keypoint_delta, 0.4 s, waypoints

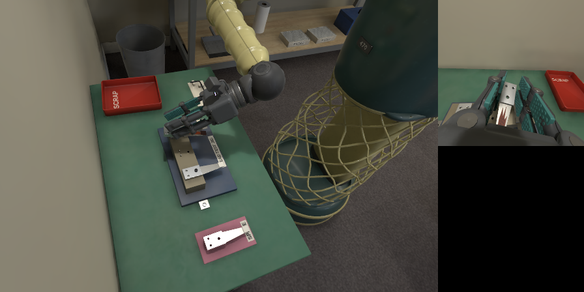R -52 478 395, -86 46 -23, -16 17 97, 28. Camera 605, 9 81 57, 99 -11 0

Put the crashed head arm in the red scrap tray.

R392487601500515528508502475
